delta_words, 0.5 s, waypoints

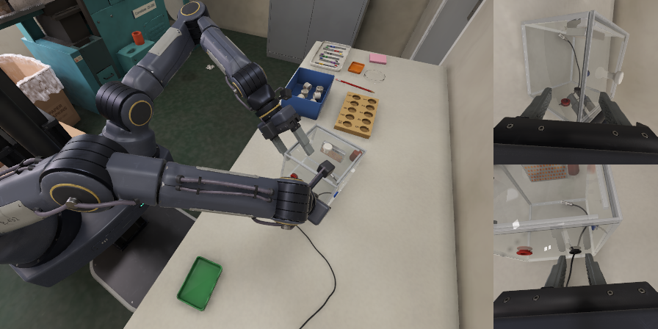R 160 537 288, 40 81 43, 73 0 -69, 31. L 131 469 396, 57 63 -53, 46 -78 -43, 78. Camera 596, -1 79 61, 100 1 0

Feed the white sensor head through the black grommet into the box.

R left 30 up 5 near 8 tipaway 7 cw 14 tipright 9 open 11 L down 5 tipleft 1 close 3
